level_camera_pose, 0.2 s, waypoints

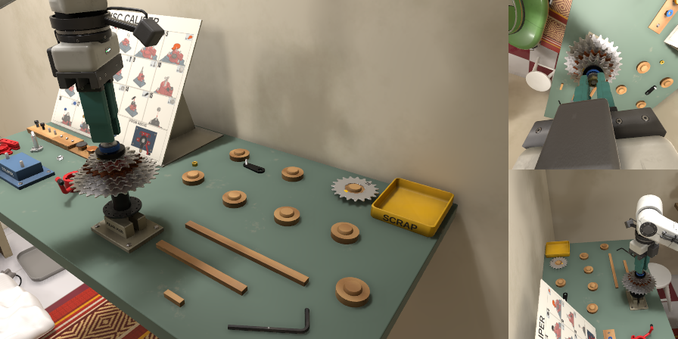R -211 221 525, 0 100 0, 3 0 100, 16. Base. Camera 395, -1 48 88, 100 2 0
R447555381500600500503500600016 B500500500

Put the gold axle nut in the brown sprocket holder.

R447554381500600500504500600000
